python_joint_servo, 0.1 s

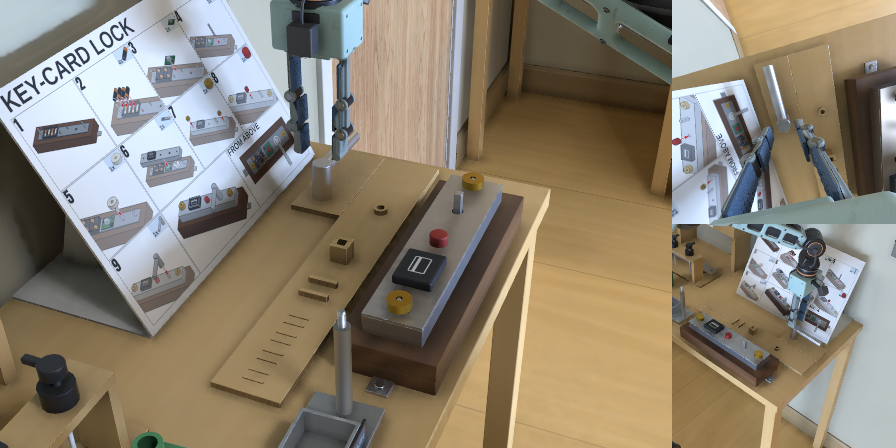R joints 22 65 -40 56 40 71 44, 538 -410 94, 0 3 -100, -98 20 0, 40. Torso joints 367. Base. Camera 282 591 668, 19 -80 -56, -98 -21 -3
arm.servo_j([0.390, 1.138, -0.696, 0.977, 0.691, 1.247, 0.772])
arm.gripper.move(0.040)
torso.move(0.367)
base.move(0.000, 0.000, 0.000)

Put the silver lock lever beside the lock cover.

arm.servo_j([0.389, 1.142, -0.694, 0.980, 0.693, 1.240, 0.772])
